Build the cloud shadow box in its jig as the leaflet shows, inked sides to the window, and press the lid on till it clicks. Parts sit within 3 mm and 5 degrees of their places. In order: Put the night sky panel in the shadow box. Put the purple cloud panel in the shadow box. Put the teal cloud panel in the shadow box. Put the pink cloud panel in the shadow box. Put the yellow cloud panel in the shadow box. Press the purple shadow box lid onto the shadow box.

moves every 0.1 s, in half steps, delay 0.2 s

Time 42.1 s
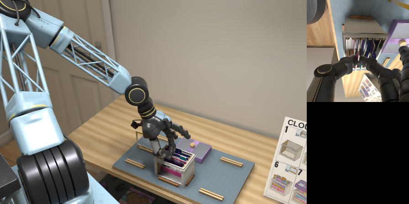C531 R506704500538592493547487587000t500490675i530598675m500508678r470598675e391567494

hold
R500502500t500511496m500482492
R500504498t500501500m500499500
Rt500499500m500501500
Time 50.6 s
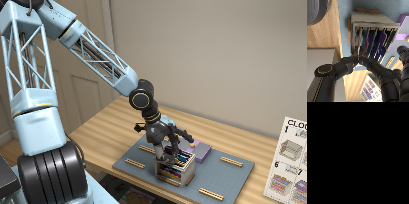C531 R509704493535594496548486587000t500491675i530595676m500509677r470600674e403557491

R500502500t500499500m500500501r500501500
R500502500m500501500r500501500
hold
R500502500t500499500m500500499
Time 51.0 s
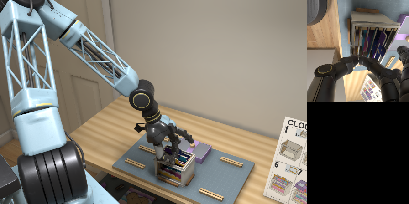C531 R509704493535594496548486587000t500489675i530595676m500511678r470600674e404557491

R500496500t500496500m500502499
R500486500t500490500i500510495m500507499r500508495
R503466505500502502500t500485500i500517491m500512499r500513492
R509452514503506503500t500486501i500519489m500513501r500514491e481492486
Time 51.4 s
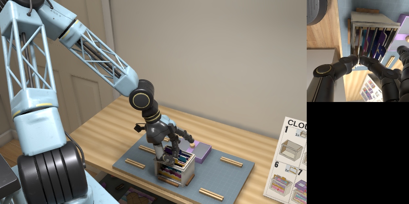C531 R509702493535594496548486587008t500484675i530599674m500515677r470603673e403557490

R522456538508516508500t500487501i500516489m500512501r500513491e502498500
R536470559513526513500t500488501i500511491m500511501r500511492e528510521
R544488571517532518500i500510492r500509492e548520535
R543498573518532518500i500507494r500506495e560520536
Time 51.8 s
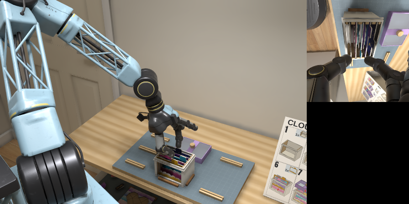C531 R514694502528596498560484579037t500469676i530618662m500530678r470619662e403557490

R544502571519532516500r500505496e565520533
R543502573519532516500i500501499e567516529
R541504573518532518500i500504497r500503497
R540506568520532519500
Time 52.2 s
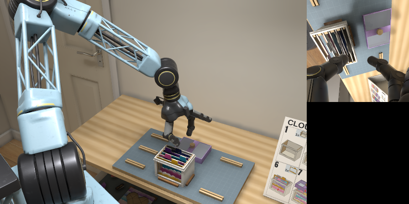C531 R521694515518598504576484563044t500466676i530621660m500533678r470623658e415562498

R538514561521532517500i500503497
R533520554521532517500i500501499
R527530547519532516500
R522540538521534517500
